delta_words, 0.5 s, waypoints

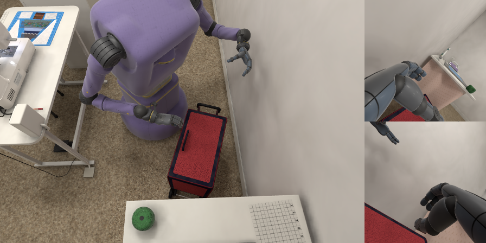R -27 986 490, 66 73 -17, 67 -68 -30, 30, tips 17 18 106, 26 63 106, 7 63 106. L 270 803 720, -70 15 -70, -71 -12 69, 83, tips 17 11 104, 26 -92 107, 7 -92 107. Camera 1635, 0 89 46, 100 0 0

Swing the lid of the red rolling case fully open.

R down 46 close 1t500500500i500500500m500500500 L down 46 away 1 tipaway 0
